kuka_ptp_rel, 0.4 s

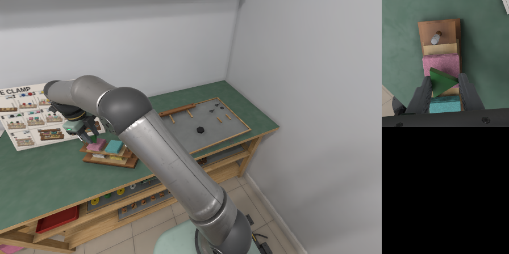R joints -32 39 3 68 -2 72 -24, 560 344 902, 0 -1 -100, 86 -51 0, 36. Torso joints 380. Base. Camera 7 118 1393, 64 -28 -72, -39 -92 0

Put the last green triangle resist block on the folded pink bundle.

PTP_REL {A1 -0.03, A2 0.54, A3 -0.08, A4 1.84, A5 0.01, A6 -2.39, A7 0.55}
GRIP(28.0)
